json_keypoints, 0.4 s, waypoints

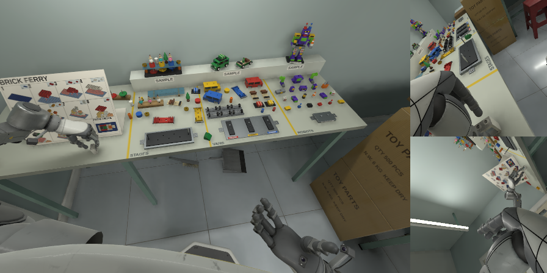R 228 -133 334, 13 28 95, 43 85 -31, 104, tips 9 -10 133, 25 112 135, 7 113 135, -11 113 131. L 468 589 50, -1 0 -100, -47 88 0, 15, tips 15 -28 134, 16 -72 136, 7 -47 80, -11 -44 71. Base. Camera 125 17 699, 59 11 -80, 19 -98 0
{"right": {"points": [213.1, -166.8, 219.6, 201.3, -185.0, 352.8, 255.0, -80.4, 314.5], "thumb": [8.8, -10.0, 133.1], "index": [24.9, 112.3, 134.9], "middle": [6.5, 112.7, 135.3], "ring": [-11.4, 113.1, 131.3]}, "left": {"points": [469.1, 589.5, 169.7, 460.1, 604.9, 49.7, 476.6, 574.0, 49.6], "thumb": [14.9, -28.4, 134.3], "index": [16.5, -72.5, 135.8], "middle": [6.7, -46.7, 79.9], "ring": [-11.1, -43.8, 71.0]}, "base": [0.0, 0.0, 0.000]}

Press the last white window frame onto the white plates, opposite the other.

{"right": {"points": [212.7, -167.2, 219.6, 200.8, -185.4, 352.9, 254.6, -80.8, 314.5], "thumb": [8.8, -9.9, 133.1], "index": [24.9, 112.2, 134.9], "middle": [6.5, 112.7, 135.4], "ring": [-11.4, 113.0, 131.4]}, "left": {"points": [467.9, 589.1, 162.7, 461.8, 599.8, 42.8, 473.2, 578.6, 42.7], "thumb": [16.3, -34.8, 134.4], "index": [17.6, -61.6, 135.9], "middle": [6.6, -46.9, 79.2], "ring": [-11.0, -43.6, 70.3]}}
